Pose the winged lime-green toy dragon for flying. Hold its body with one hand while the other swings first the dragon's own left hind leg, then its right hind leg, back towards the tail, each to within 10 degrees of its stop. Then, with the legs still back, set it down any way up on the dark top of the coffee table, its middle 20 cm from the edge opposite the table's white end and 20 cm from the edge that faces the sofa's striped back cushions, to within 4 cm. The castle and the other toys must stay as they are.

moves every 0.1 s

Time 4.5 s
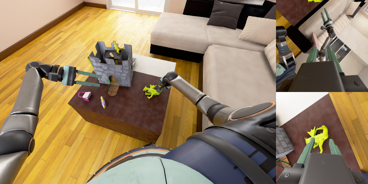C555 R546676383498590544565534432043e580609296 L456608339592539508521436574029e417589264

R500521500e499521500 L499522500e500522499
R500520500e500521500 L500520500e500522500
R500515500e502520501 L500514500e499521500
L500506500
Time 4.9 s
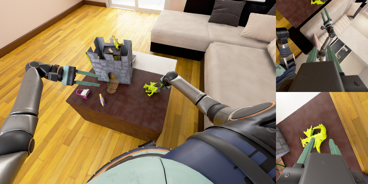C555 R546674383498590544565534433043e580607296 L456607339592539508521436574029e417587264

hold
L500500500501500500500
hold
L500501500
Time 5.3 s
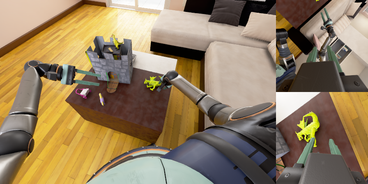C555 R546674383498590544565534433043e580607296 L456606339592539508521435573029e417587264

R500500500 L500499500
R501493505499499499500 L502496501500500501500
R502485512500498499500 L503491502500501502500
R503477519500497498500 L505486503500502503500
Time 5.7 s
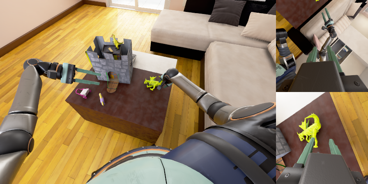C555 R546671386498590544567534433043e580606298 L457604339591540508522435573029e417587265

R504472523500496497500 L506482504500503504500
R504468526500496497500 L506481505501503504500
R503469525500496498500 L506481505501502504500
R503473521500496498500 L505484504500502503500
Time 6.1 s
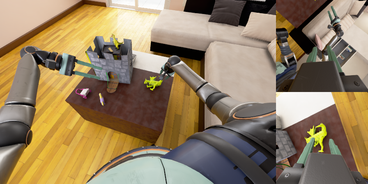C555 R548659395500590544571531437043e578601306 L459598341589545505528436572029e418581269

R503479516500497498500 L504487503500502503500
R502488510500498499500 L502493502
hold
hold
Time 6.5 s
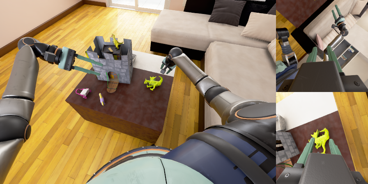C555 R549652401500590543574529439043e577598310 L460593342588548503532437571029e418577271

hold
R500502500 L501502500
R500507500e501506500 L501507500e499507499
R500515500e501514501 L500514500e499515500
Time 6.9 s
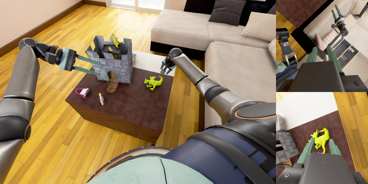C555 R549652401500590544574530440043e577598310 L461593342588548503532437571029e418578271

R500522500e500520500 L499521500e500521500
R500526500e498522499 L500526500e501523499
R500524500e499521500 L500524500e500522499
R500521500e500521500 L500522500e500521500
